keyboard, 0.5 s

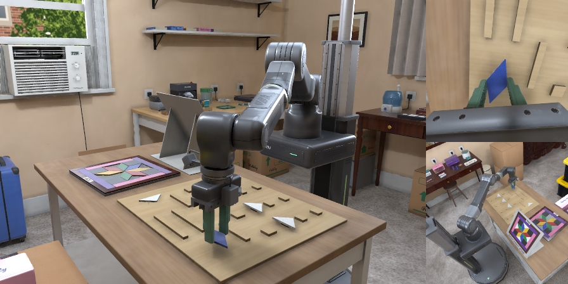R 9 378 698, 0 100 0, 64 0 77, 37. Base. Camera 428, 0 25 97, 100 0 0

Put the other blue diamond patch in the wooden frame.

> a70 r17 w93 e11 x4
